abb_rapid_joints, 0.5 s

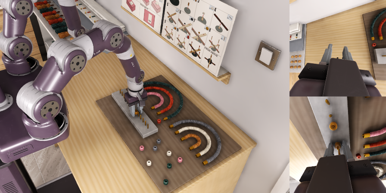R joints -18 52 24 83 0 21 -72, 460 -61 49, 0 0 -100, 100 0 0, 31. L joints 15 21 32 119 0 -35 -34, 483 300 203, 67 18 -72, -18 -90 -39, 36. Torso joints 766. Base. Camera 36 -864 973, 37 64 -67, 86 -50 0
T_ROB_R: MoveAbsJ [-17.8,51.8,23.5,83.4,-0.4,20.9,-72.0], vmax, fine, tool0;
T_ROB_R: g_MoveTo 30.8;
T_ROB_L: MoveAbsJ [14.7,20.9,31.8,118.6,0.0,-35.5,-34.4], vmax, fine, tool0;
T_ROB_L: g_MoveTo 35.7;
Set_torso [765.6];
Set_base [0.0,0.0,0.0];

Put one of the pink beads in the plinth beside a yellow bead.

T_ROB_R: MoveAbsJ [-15.2,42.9,24.5,90.8,-0.3,21.5,-74.7], vmax, fine, tool0;
Set_base [0.1,0.1,0.0];
